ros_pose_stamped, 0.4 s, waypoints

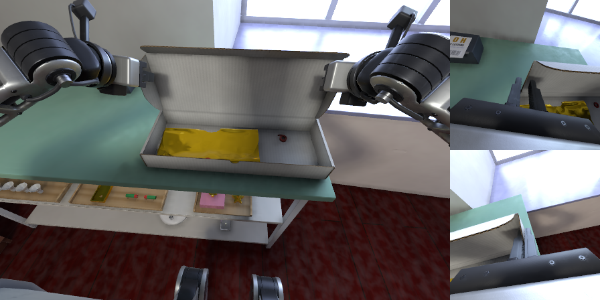R 525 -201 172, 82 -5 -57, -6 -100 0, 2. L 510 240 174, 81 -13 -57, -16 -99 0, 16. Base. Camera 116 8 404, 63 7 -77, 10 -99 0
right_pose: {position: {x: 0.5248, y: -0.2011, z: 0.1724}, orientation: {x: 0.886, y: -0.027, z: 0.462, w: 0.014}}
right_gripper: {position: 0.0024}
left_pose: {position: {x: 0.5102, y: 0.2401, z: 0.1736}, orientation: {x: 0.883, y: -0.074, z: 0.462, w: 0.036}}
left_gripper: {position: 0.0160}
base: {forward: 0.0000, left: 0.0000, turn_left: 0.000}

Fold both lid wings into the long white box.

right_pose: {position: {x: 0.5248, y: -0.2012, z: 0.1725}, orientation: {x: 0.886, y: -0.027, z: 0.462, w: 0.015}}
right_gripper: {position: 0.0000}
left_pose: {position: {x: 0.5061, y: 0.2462, z: 0.1736}, orientation: {x: 0.878, y: -0.134, z: 0.454, w: 0.069}}
left_gripper: {position: 0.0250}
